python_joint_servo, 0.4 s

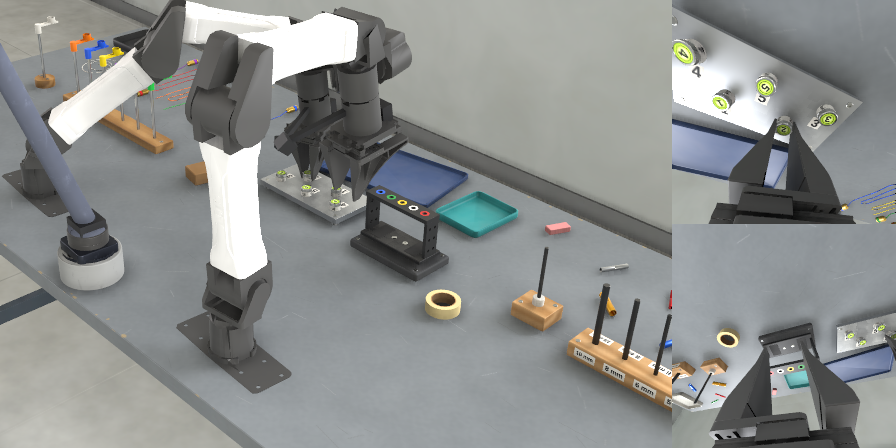R joints 9 -3 97 76 92 10, 308 -256 163, 17 0 -99, 1 100 0, 42. L joints 34 53 47 73 93 50, 452 11 32, 13 -2 -99, -29 96 -6, 20. Camera -579 -1245 885, 57 65 -51, 76 -65 3
right.servo_j([0.166, -0.053, 1.695, 1.334, 1.599, 0.174])
right.gripper.move(0.042)
left.servo_j([0.585, 0.929, 0.817, 1.270, 1.625, 0.877])
left.gripper.move(0.020)

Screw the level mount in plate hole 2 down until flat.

left.servo_j([0.627, 0.942, 0.790, 1.225, 1.580, 0.140])
left.gripper.move(0.017)
